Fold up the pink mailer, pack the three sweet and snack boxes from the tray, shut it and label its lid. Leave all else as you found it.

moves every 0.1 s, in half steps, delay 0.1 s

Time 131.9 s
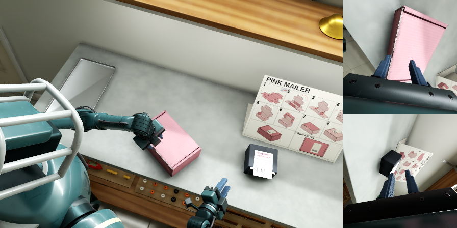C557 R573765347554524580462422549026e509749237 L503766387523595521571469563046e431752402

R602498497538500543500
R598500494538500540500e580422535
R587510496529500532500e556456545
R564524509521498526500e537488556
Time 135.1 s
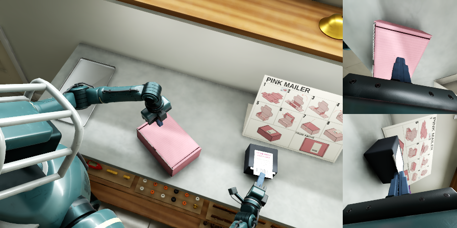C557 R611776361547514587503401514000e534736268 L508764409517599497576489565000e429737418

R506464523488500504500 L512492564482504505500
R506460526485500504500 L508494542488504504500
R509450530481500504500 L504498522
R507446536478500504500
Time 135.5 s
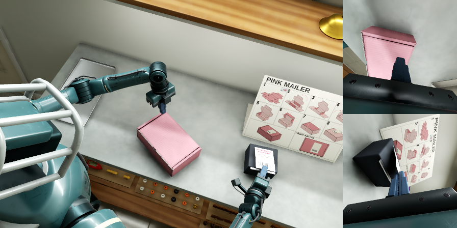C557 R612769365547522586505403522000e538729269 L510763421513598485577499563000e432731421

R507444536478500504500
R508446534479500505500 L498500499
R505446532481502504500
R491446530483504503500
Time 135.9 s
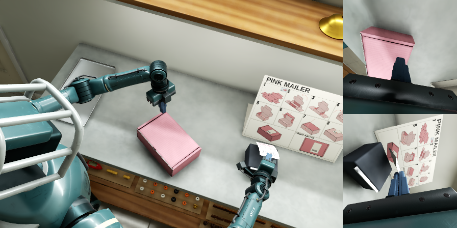C557 R613757374545538581509408538000e544709275 L510763422513598484578500563000e432730421

R469460525490506500500
R441484516498512499500e500504468 Le500500500
R417504511502514497500e497556447
R402510513505518496500e491582450
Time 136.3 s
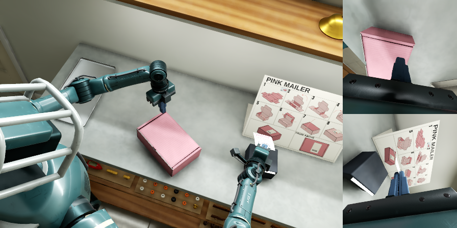C557 R605751378551542575512410542000e545698277 L510763422513598484578500563000e432730421

R393512514508520496500e484598470
R389514514509522494500e476608486
R390514512510522492500e467612502
R389514514512520493500e457616517
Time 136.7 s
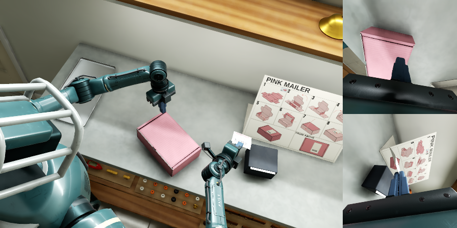C557 R585753381561538570514408537000e542717270 L510763422513598484578500563000e432730421

R387516513511520495500e444622529
R387516513509522494500e426628541
R390516512509522494500e406626550
R387518513508522496500e384620554
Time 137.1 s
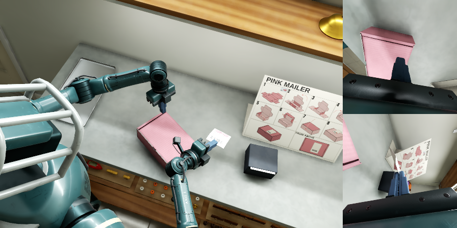C557 R561755384572529563515405528000e531742275 L510763422513598484578500563000e432730421

R386516512508522496500e381598554
R386514512509522494500e400566555
R387514513510520492500e417542555
R387514513509520494500e420530554
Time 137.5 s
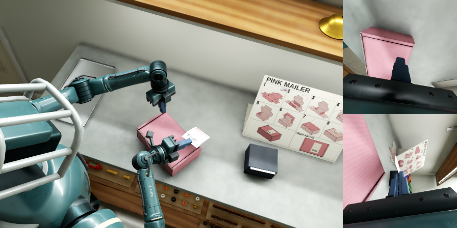C557 R535759386583523550515403518000e508763287 L510763422513598484578500563000e432730421

R396512511509518494500e423522552
R424508509506514495500e443514541
R451506505502510497500e462508527
R476502503
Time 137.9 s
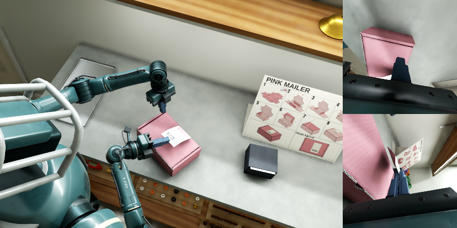C557 R515762388590517541513402511000e493768297 L510763422513598484578500563000e432730421

hold
hold
hold
hold
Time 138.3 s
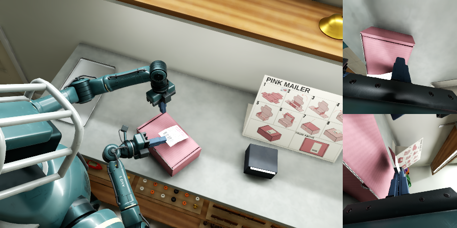C557 R513762389590517540513402511000e490768299 L510763422513598484578500563000e432730421

R499510497499500502500 L508504491
R497520493497500505500 L519508479
R495532489493500510500 L531514465
R495538489492500512500 L538518458
R494538491492500509500 L543520452
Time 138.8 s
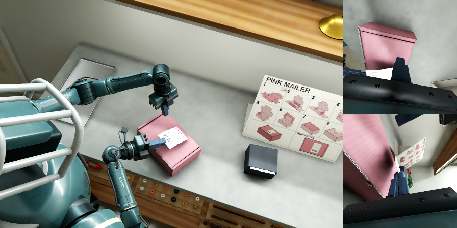C557 R513765387589521539517402514000e489769297 L514764418513598484578500563000e435731419

R496534492492500509500 L543520452
R496524495 L542520453
R497514498497500505500 L540522455
Re504498501 L534526460
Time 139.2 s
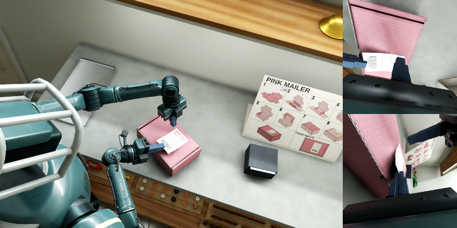C557 R512772386588528538522404519000e487770295 L522768409513598484578500563000e442731412

R498502499 L528530466
L516528480
L506522492
L501516498
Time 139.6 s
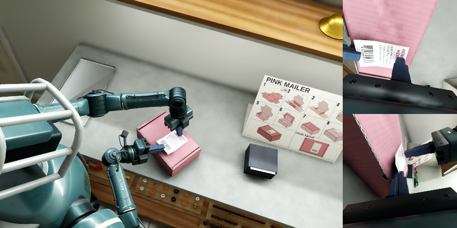C557 R512773386588530538524405520000e488770296 L528774401513598484578500563000e447731406

L500512500
L500510500
hold
hold
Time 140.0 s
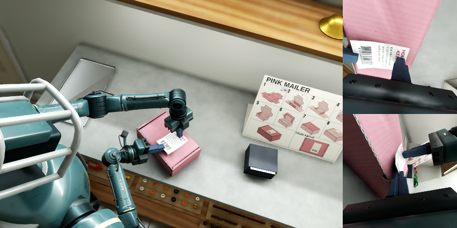C557 R512773386588529538523405520000e488770296 L529776401513598484578500563000e447731405

R498498499502500501512
R497498498
R488496492
R483496486e480508486
